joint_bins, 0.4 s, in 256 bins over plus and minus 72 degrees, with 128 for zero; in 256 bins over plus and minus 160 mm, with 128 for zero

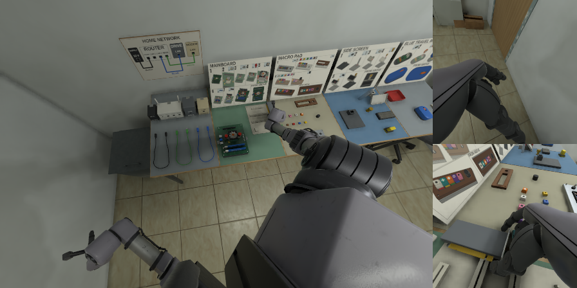R joints -8 37 41 -2 -41 154, 194 -764 17, 41 -28 -87, -74 -66 -14, 41, tips 15 8 124, 24 85 126, 5 44 74, -11 40 66, -27 37 59. L joints 5 2 94 -35 -81 149, 501 404 216, 75 17 -65, 52 -75 41, 96, tips 15 12 123, 26 -105 124, 5 -106 125, -16 -106 122, -40 -102 103. Torso joints 638. Base. Camera 193 -45 925, 21 -29 -93, -81 -59 0

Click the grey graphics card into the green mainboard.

128 128 128 128 128 128 90 128 131 128 128 122 128 128 128 128 128 128 128 128 128 128 128 128 128 128 128 128 255 128 128 128 128 128 128 128 128 128 128 128 128 128 128 128 128 128 128 128
